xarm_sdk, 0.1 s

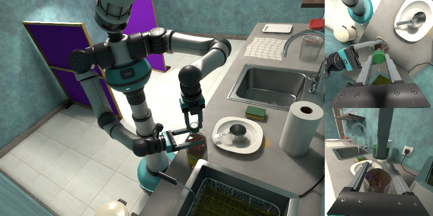R 411 201 215, -2 99 -14, 100 2 1, 62. L 413 194 273, 0 -1 -100, 10 100 -1, 35. Camera 945 40 861, -76 7 -65, 24 96 -17
right.set_servo_cartesian([411.5, 201.4, 214.9, 176.7, -81.8, 94.3])
right.set_gripper_position(656)
left.set_servo_cartesian([413.2, 193.8, 272.5, -179.6, -0.2, 174.4])
left.set_gripper_position(376)

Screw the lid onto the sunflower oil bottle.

right.set_servo_cartesian([411.6, 201.6, 214.8, 176.9, -81.8, 94.4])
right.set_gripper_position(550)
left.set_servo_cartesian([412.1, 194.8, 272.5, -180.1, -0.4, 174.1])
left.set_gripper_position(0)
